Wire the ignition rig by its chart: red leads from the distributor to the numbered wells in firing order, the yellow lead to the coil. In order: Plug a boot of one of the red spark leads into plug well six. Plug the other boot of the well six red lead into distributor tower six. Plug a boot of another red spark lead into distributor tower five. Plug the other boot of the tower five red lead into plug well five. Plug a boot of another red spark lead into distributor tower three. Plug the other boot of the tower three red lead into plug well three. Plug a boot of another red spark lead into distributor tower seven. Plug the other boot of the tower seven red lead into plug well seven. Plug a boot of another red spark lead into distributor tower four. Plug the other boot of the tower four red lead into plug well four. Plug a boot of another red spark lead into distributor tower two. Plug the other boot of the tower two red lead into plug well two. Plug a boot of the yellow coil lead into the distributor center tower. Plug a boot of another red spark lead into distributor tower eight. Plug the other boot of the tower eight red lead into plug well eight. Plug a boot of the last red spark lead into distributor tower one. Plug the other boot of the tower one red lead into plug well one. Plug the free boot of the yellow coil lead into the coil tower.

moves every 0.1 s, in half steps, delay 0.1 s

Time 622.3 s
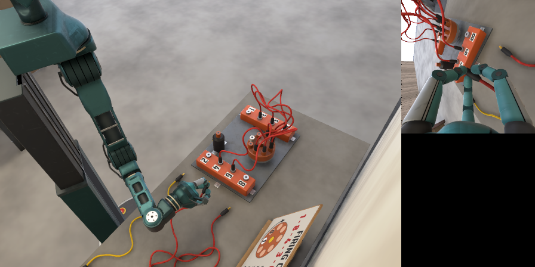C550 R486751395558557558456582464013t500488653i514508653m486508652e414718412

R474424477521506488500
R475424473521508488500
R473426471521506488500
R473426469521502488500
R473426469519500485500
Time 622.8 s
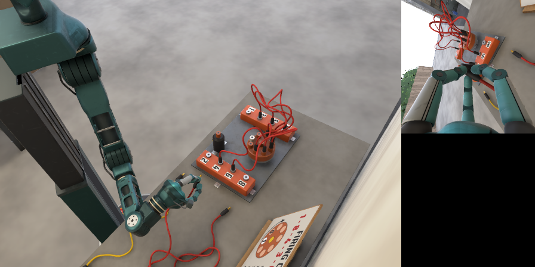C550 R479730389566539564464591481013t500488653i514508653m486508652e411718410

R476426467519498485500
R476428465519498485500
R477428461519496485500
R475430459517496483500
R478432457517494483500
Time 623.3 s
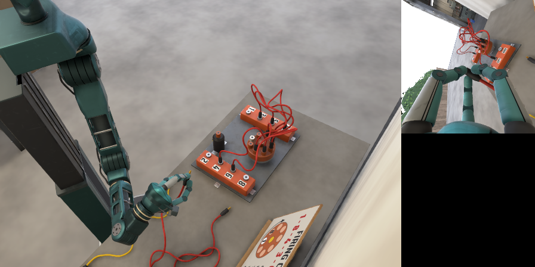C550 R473710380569519570477597497013t500488653i514508653m486508652e411715403

R478432457515492485500
R478430457515494485500
R477430459517496485500
R477430459519498487500
R477428461516498489500
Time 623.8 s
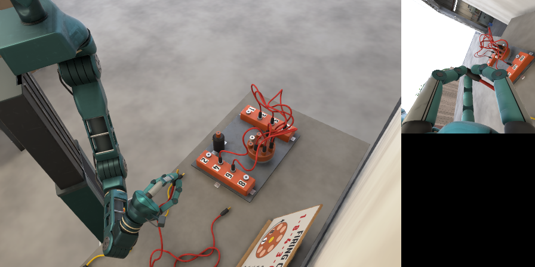C550 R466692368567498574491599511013t500488653i514508653m486508652e411709392

R479426461512498492500
R479424461507500495500
R481422462503500496500
R480422466
R482422468
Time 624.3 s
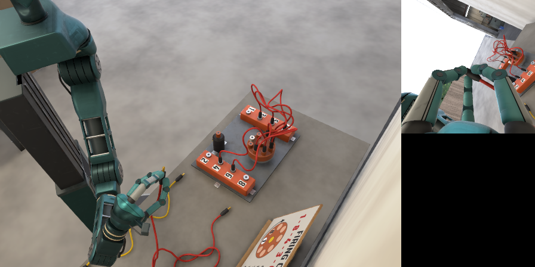C550 R461672358565487575497598520013t500488653i514508653m486508652e411703383

R483420472
R484416475
R488416477502498500500
R489416482
R491416484500500500500
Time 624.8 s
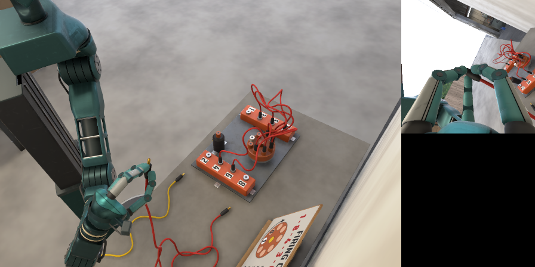C550 R456650350565487575497598520013t500488653i514508653m486508652e410694373

R494422491
R498434498
R500450502
R502464502
R502482500
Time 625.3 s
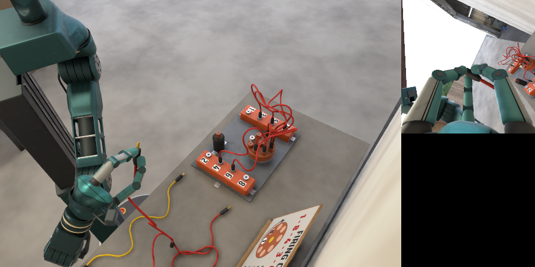C550 R455632348565487575496598520013t500488653i514508653m486508652e410686367

R500494500t500499499
Rt500499498
Rt500498498
R500500502
Rt500501500
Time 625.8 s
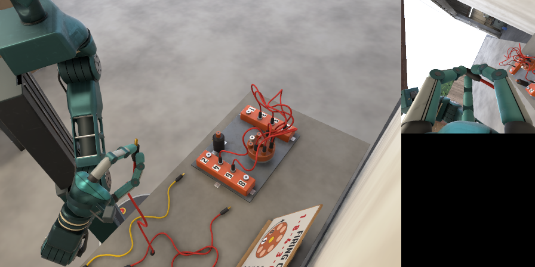C550 R455629348565487575497598520014t500487651i514508653m486508652e410685366

Rt500501501
hold
hold
hold
hold
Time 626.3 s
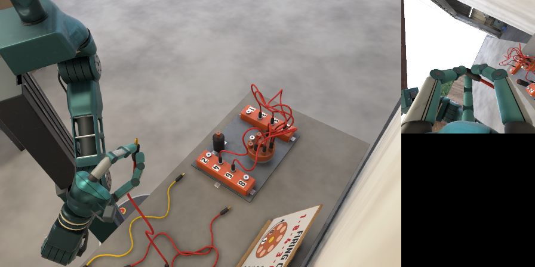C550 R455629348565487575497598520014t500487652i514508653m486508652e410685366

hold
hold
hold
hold
hold
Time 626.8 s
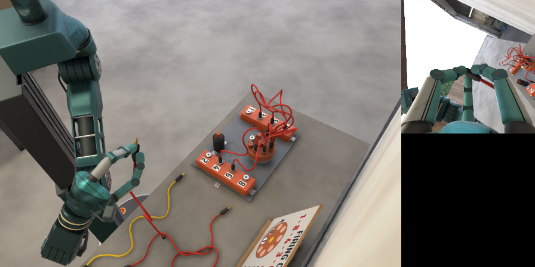C550 R455629348565487575497598520014t500487652i514508653m486508652e410685366

hold
hold
hold
hold
hold
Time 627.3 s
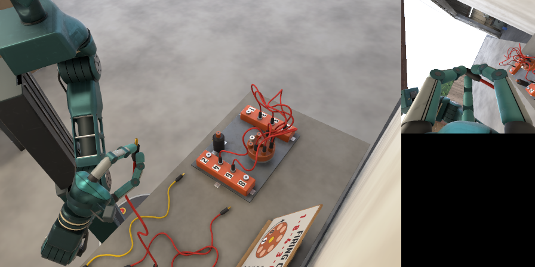C550 R455629348565487575497598520014t500487652i514508653m486508652e410685366

hold
hold
hold
hold
hold
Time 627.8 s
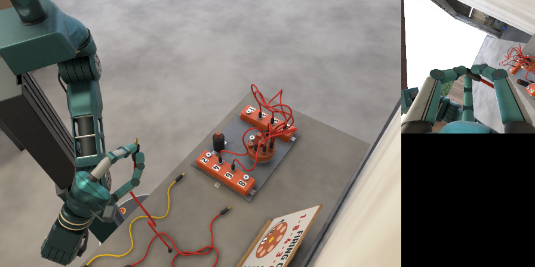C550 R455629348565487575497598520014t500487652i514508653m486508652e410685366

hold
hold
hold
hold
hold
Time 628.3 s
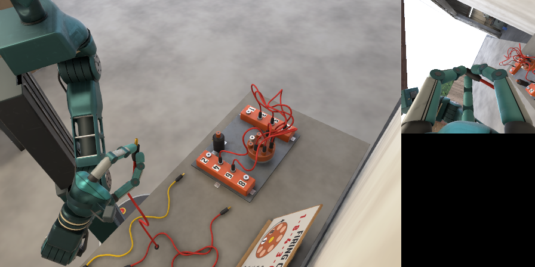C550 R455629348565487575497598520014t500487652i514508653m486508652e410685366

hold
hold
hold
hold
hold
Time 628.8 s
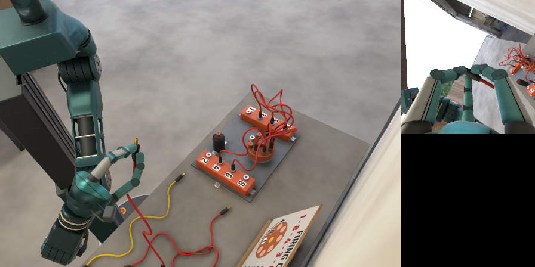C550 R455629348565487575497598520014t500487652i514508653m486508652e410685366

hold
hold
hold
hold
hold
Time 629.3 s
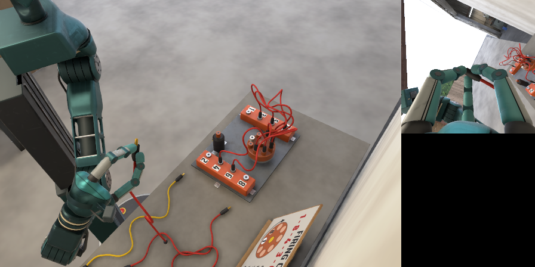C550 R455629348565487575497598520014t500487652i514508653m486508652e410685366

hold
hold
hold
hold
hold
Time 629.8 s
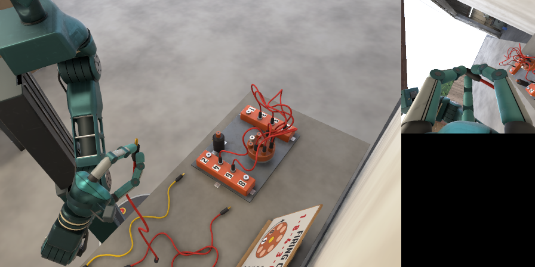C550 R455629348565487575497598520014t500487652i514508653m486508652e410685366

hold
hold
hold
hold
hold
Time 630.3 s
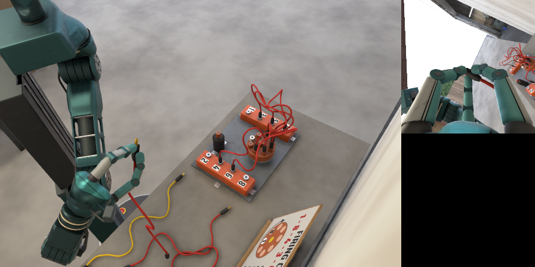C550 R455629348565487575497598520014t500487652i514508653m486508652e410685366

hold
hold
hold
hold
hold
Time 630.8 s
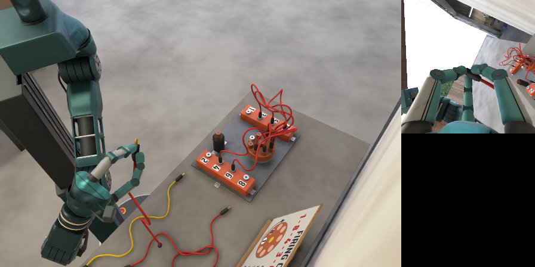C550 R455629348565487575497598520014t500487652i514508653m486508652e410685366

hold
hold
hold
hold
hold
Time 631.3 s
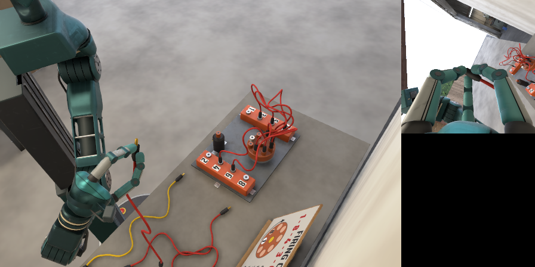C550 R455629348565487575497598520014t500487652i514508653m486508652e410685366

hold
hold
hold
hold
Rt500501501
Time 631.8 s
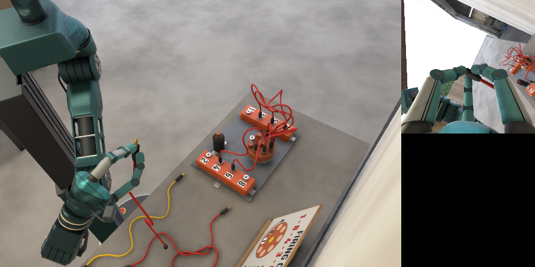C550 R455629348565487575497598520014t500487652i514508653m486508652e410685366

Rt500502501
hold
Rt500502500
Rt500502499
Rt500501498
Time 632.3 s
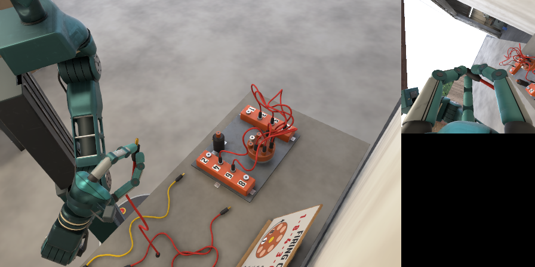C550 R455629348565487575497598520013t500488653i514508653m486508652e410685366

hold
hold
hold
hold
hold
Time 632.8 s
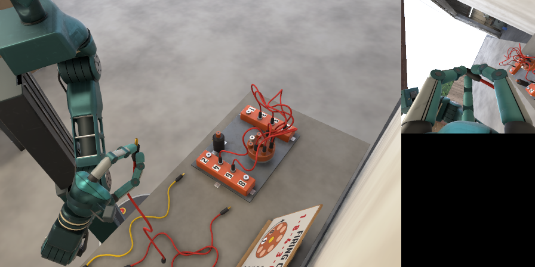C550 R455629348565487575497598520013t500488652i514508653m486508652e410685366

Rt500500501
hold
Rt500500501
hold
Rt500501500
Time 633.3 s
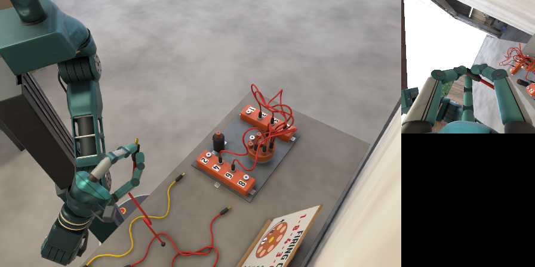C550 R455629348565487575497598520013t500488653i514508653m486508652e410685366

Rt500501499
hold
hold
hold
hold
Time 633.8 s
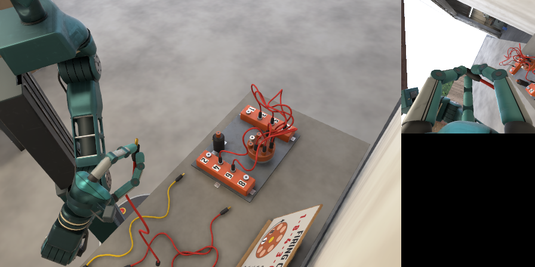C550 R455629348565487575497598520013t500488653i514508653m486508652e410685366

hold
hold
hold
hold
hold
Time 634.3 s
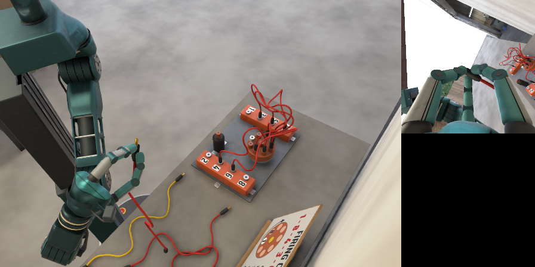C550 R455629348565487575497598520013t500488653i514508653m486508652e410685366

hold
hold
hold
hold
hold
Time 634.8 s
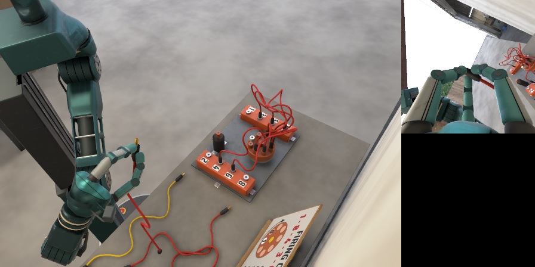C550 R455629348565487575497598520013t500488653i514508653m486508652e410685366

hold
hold
hold
hold
hold
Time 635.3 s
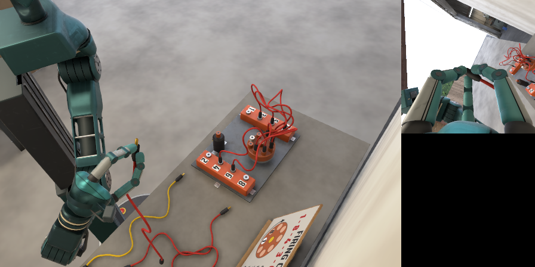C550 R455629348565487575497598520013t500488653i514508653m486508652e410685366

hold
hold
hold
hold
hold
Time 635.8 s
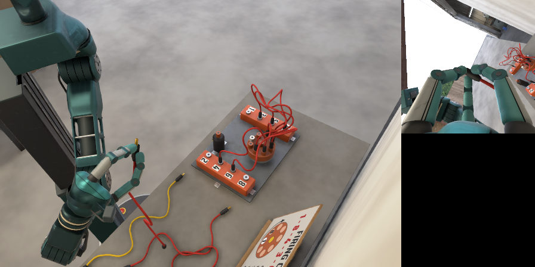C550 R455629348565487575497598520013t500488653i514508653m486508652e410685366

hold
hold
hold
hold
hold
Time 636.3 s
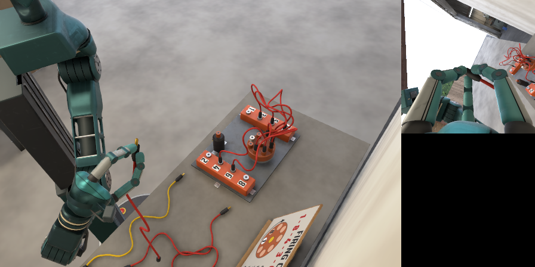C550 R455629348565487575497598520013t500488653i514508653m486508652e410685366

hold
hold
hold
hold
hold
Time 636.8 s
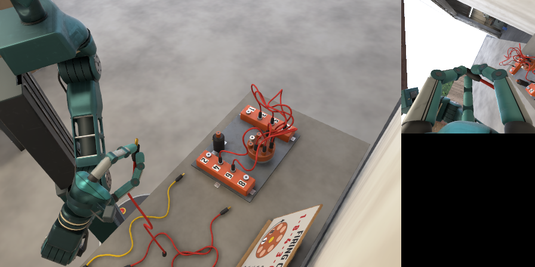C550 R455629348565487575497598520013t500488652i514508653m486508652e410685366

hold
hold
hold
hold
hold
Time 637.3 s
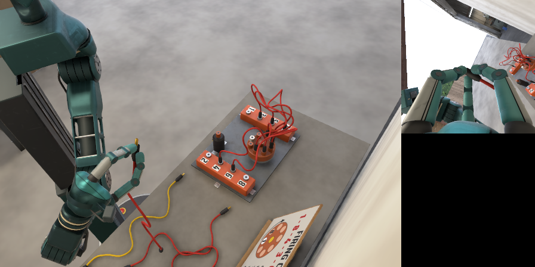C550 R455629348565487575497598520013t500488652i514508653m486508652e410685366

hold
hold
hold
hold
hold
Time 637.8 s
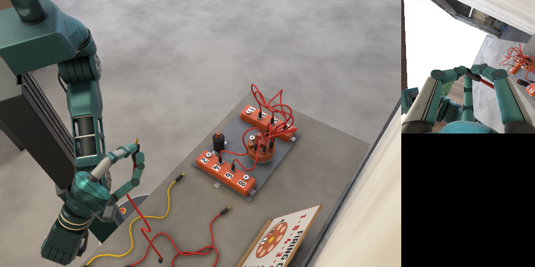C550 R455629348565487575497598520013t500488652i514508653m486508652e410685366

hold
hold
hold
hold
hold
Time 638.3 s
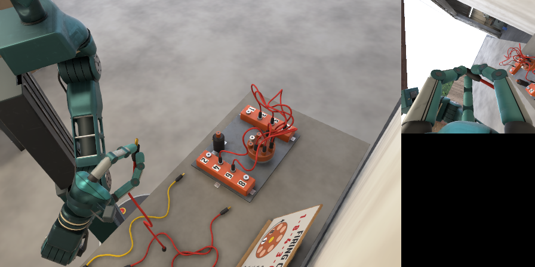C550 R455629348565487575497598520013t500488652i514508653m486508652e410685366

hold
hold
hold
hold
hold
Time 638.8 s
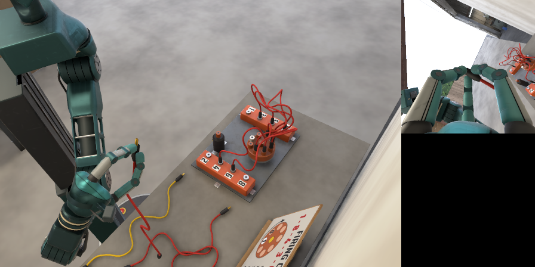C550 R455629348565487575497598520013t500488652i514508653m486508652e410685366

hold
hold
hold
hold
hold
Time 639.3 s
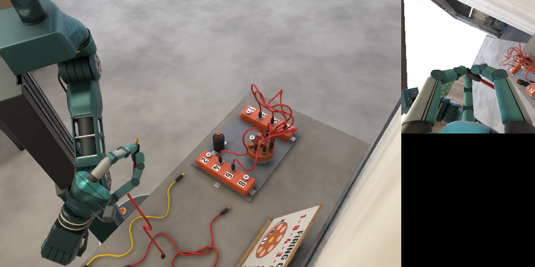C550 R455629348565487575497598520013t500488652i514508653m486508652e410685366

hold
hold
hold
hold
hold
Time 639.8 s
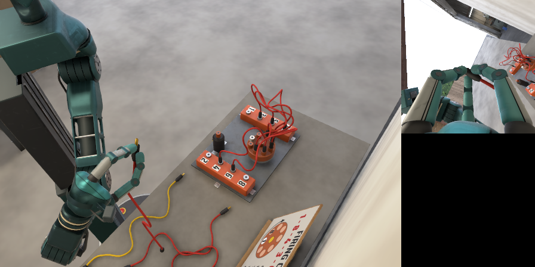C550 R455629348565487575497598520013t500488652i514508653m486508652e410685366

hold
hold
hold
hold
hold
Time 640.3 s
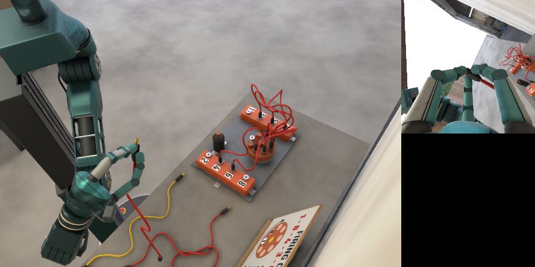C550 R455629348565487575497598520013t500488652i514508653m486508652e410685366

hold
hold
hold
hold
hold
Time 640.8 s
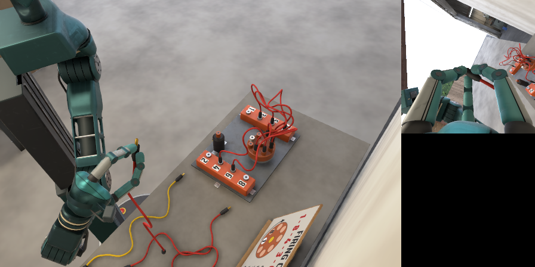C550 R455629348565487575497598520013t500488652i514508653m486508652e410685366

hold
hold
hold
hold
hold
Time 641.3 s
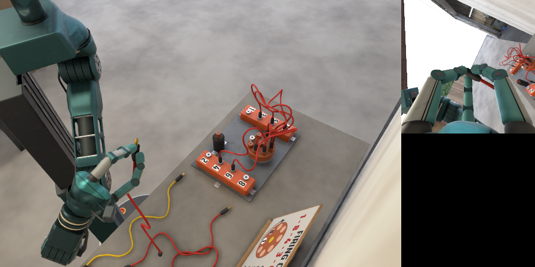C550 R455629348565487575497598520013t500488652i514508653m486508652e410685366

hold
hold
hold
R507504520
R515508539
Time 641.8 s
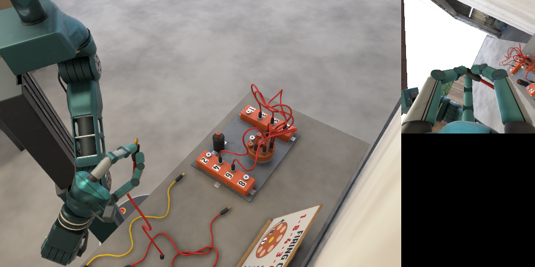C550 R455629348565487575497598520013t500488652i514508653m486508652e410685366

R519510548
R519508548
R517510548
R518510546
R518510546
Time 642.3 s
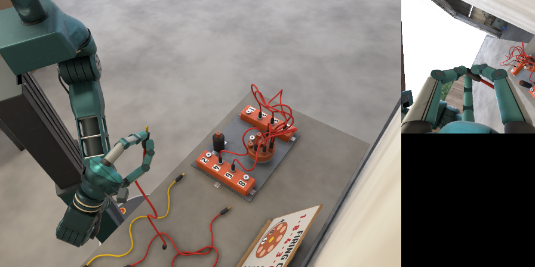C550 R460632360565487575497598520013t500488652i514508653m486508652e412694373

R518510546
R518510546
R518510546
R517508548
R517510548
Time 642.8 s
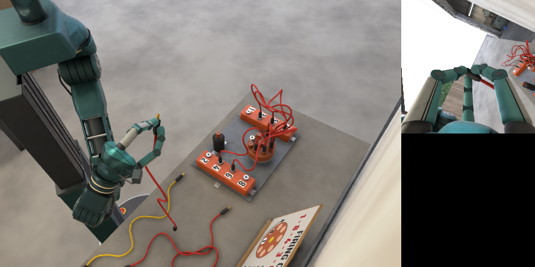C550 R464634372565487575497598520013t500488652i514508653m486508652e414701381

R518510546
R517512542
R511526527
R504544511
R502554502
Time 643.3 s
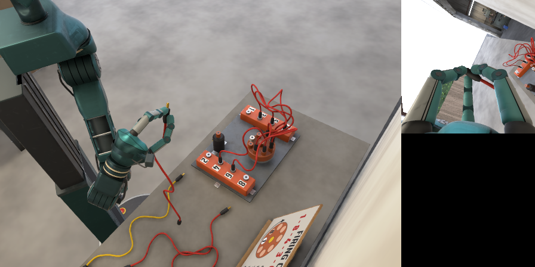C550 R469638382565487575497598520013t500488652i514508653m486508652e416707390

R505556505
R512558512495500503500
R522558524489500506500
R534556535482498509500
R541556544478498510500
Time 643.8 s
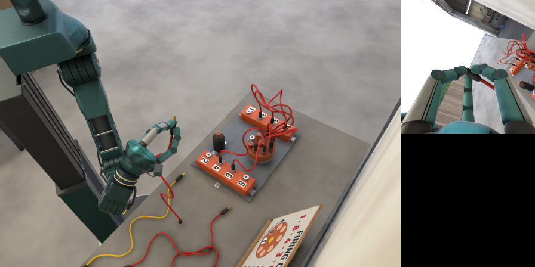C550 R471653385565490575495598517013t500488652i514508653m486508652e415712397

R546556549477500512500
R546552549477502512500
R529530532
R508510512493500503500
hold
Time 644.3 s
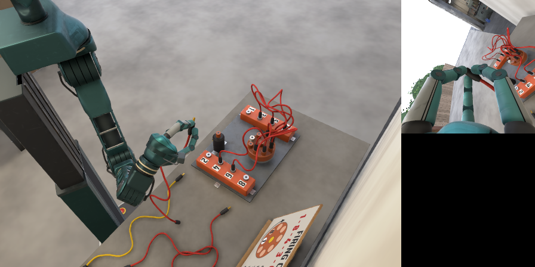C550 R482667397565509575487599499013t500488652i514508652m486508652e417714403

hold
R500500498
hold
hold
hold
